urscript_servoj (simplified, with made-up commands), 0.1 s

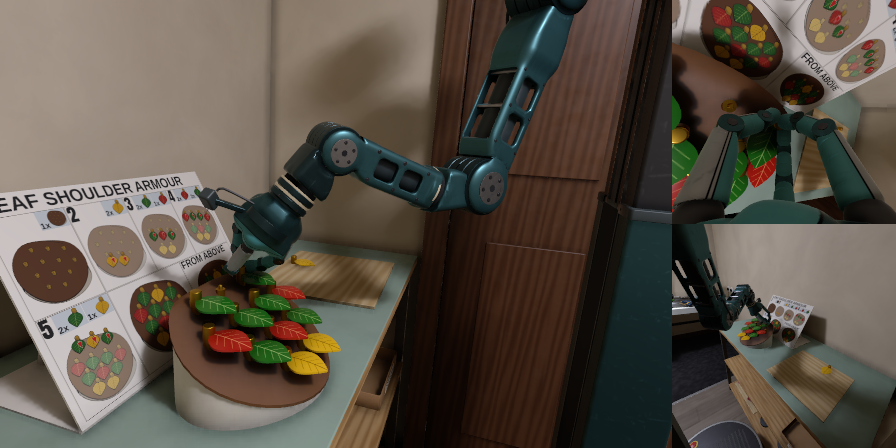R joints -50 13 96 -8 -70 117, 474 287 150, 66 -27 -70, 0 -93 36, 4, tips 0 -14 152, 0 0 148, -14 8 152. Torso joints 754. Base. Camera 99 794 356, 38 -90 -22, -92 -39 5
servoj([-0.8654, 0.2334, 1.6695, -0.1392, -1.2209, 2.0499])
rq_move(249)
set_thumb([0.000, -0.014, 0.152])
set_index([0.000, 0.000, 0.148])
set_middle([-0.014, 0.008, 0.152])
set_torso([0.754])
set_base([0.000, 0.000, 0.0000])

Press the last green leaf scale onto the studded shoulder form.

servoj([-0.8651, 0.2349, 1.6678, -0.1393, -1.2210, 2.0501])
rq_move(245)
set_thumb([0.000, -0.015, 0.152])
set_index([0.002, 0.001, 0.148])
set_middle([-0.015, 0.009, 0.152])
set_base([0.000, 0.000, 0.0001])
